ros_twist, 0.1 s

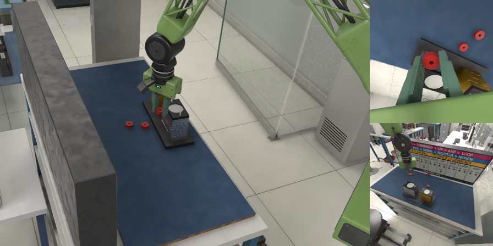R 790 92 154, 0 0 -100, 100 9 0, 26. Base. Camera 181 993 973, 39 -68 -62, -83 -56 9

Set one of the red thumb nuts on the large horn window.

twist: {linear: {x: -0.109, y: -0.150, z: 0.080}, angular: {x: -0.06, y: -0.05, z: 1.18}}
gripper: {position: 0.000}
cmd_vel: {linear: {x: 0.000, y: 0.000}, angular: {z: 0.00}}
